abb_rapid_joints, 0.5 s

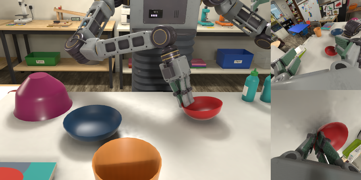R joints 46 26 -58 106 -135 79 -73, 572 25 41, 34 34 -88, 62 62 48, 7. L joints 11 54 16 130 -92 66 -13, 536 267 352, 67 -65 -36, -71 -70 -5, 112. Torso joints 287. Camera 1226 -167 397, -90 2 -43, 2 100 1
T_ROB_R: MoveAbsJ [46.1,26.2,-57.6,105.9,-134.9,79.3,-73.0], vmax, fine, tool0;
T_ROB_R: g_MoveTo 6.9;
T_ROB_L: MoveAbsJ [11.3,53.7,16.4,129.6,-92.2,65.6,-13.3], vmax, fine, tool0;
T_ROB_L: g_MoveTo 112.0;
Set_torso [287.3];

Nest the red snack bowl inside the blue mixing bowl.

T_ROB_R: MoveAbsJ [47.5,33.5,-52.0,110.5,-129.9,83.8,-70.6], vmax, fine, tool0;
T_ROB_R: g_MoveTo 0.0;
T_ROB_L: MoveAbsJ [11.3,53.8,16.4,129.6,-92.2,65.6,-13.2], vmax, fine, tool0;
